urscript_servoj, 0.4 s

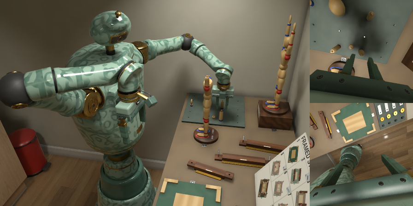R joints 7 127 25 131 164 -99 77, 300 -290 407, 1 0 -100, -1 -100 0, 110. L joints 91 61 -106 94 -118 83 -72, 474 372 102, 0 -1 -100, 99 13 0, 36. Torso joints 353. Base. Camera 665 -896 953, -36 76 -54, 92 38 -7
servoj([0.1235, 2.2124, 0.4415, 2.2805, 2.8613, -1.7336, 1.3506]) # right
rq_move(0) # right
servoj([1.5929, 1.0648, -1.8446, 1.6423, -2.0532, 1.4490, -1.2653]) # left
rq_move(171) # left
set_torso([0.353])
set_base([0.000, 0.000, 0.0000])

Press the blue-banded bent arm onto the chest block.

servoj([0.1215, 2.2133, 0.4421, 2.2797, 2.8609, -1.7329, 1.3502]) # right
servoj([1.5592, 1.0531, -1.8434, 1.6238, -2.0555, 1.4126, -1.2517]) # left
set_base([0.000, 0.000, -0.0002])
